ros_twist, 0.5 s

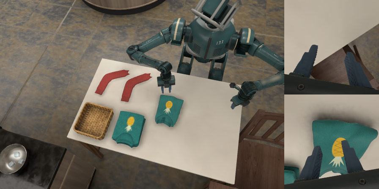R 412 -201 110, 22 8 -97, -35 94 0, 36. L 435 240 164, 0 0 -100, -65 76 0, 50. Base. Camera 1095 -58 1407, -42 -20 -88, -28 96 -8

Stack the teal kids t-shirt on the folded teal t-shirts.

right_twist: {linear: {x: 0.006, y: -0.015, z: -0.004}, angular: {x: -0.13, y: -0.05, z: 0.70}}
right_gripper: {position: 0.036}
left_twist: {linear: {x: 0.000, y: 0.000, z: 0.000}, angular: {x: 0.00, y: 0.00, z: 0.00}}
left_gripper: {position: 0.050}
cmd_vel: {linear: {x: 0.000, y: 0.000}, angular: {z: 0.000}}
